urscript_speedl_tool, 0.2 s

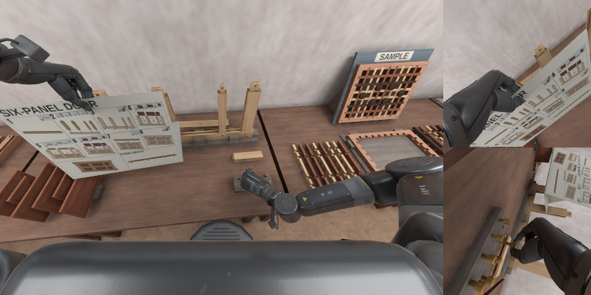R 123 600 274, 13 57 81, -99 0 16, 3, tips 15 34 124, 16 59 125, 7 45 63, -10 41 57, -22 41 51. L -371 266 331, 0 100 0, 2 0 -100, 0, tips 16 -40 124, 23 -54 125, 6 -51 125, -13 -49 121, -28 -51 109. Base. Head 0 55. Camera 677, 0 82 57, 100 0 0

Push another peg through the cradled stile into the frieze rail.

speedl(in_tool([-0.121, 0.004, -0.066, 0.01, 0.01, 0.03]), a=5) # right
rq_move(255) # right
set_thumb([0.000, 0.000, 0.000]) # right
set_index([0.000, 0.000, 0.000]) # right
set_middle([0.000, 0.000, 0.000]) # right
set_ring([-0.001, 0.010, -0.006]) # right
set_little([-0.003, 0.006, -0.003]) # right
speedl(in_tool([0.000, 0.000, 0.000, 0.00, 0.00, 0.00]), a=5) # left
rq_move(255) # left
set_thumb([0.000, 0.000, 0.000]) # left
set_index([0.000, 0.000, 0.000]) # left
set_middle([0.000, 0.000, 0.000]) # left
set_ring([0.000, 0.000, 0.000]) # left
set_little([0.000, 0.000, 0.000]) # left
set_base([0.000, 0.000, 0.00])
set_head([0.00, 0.00])
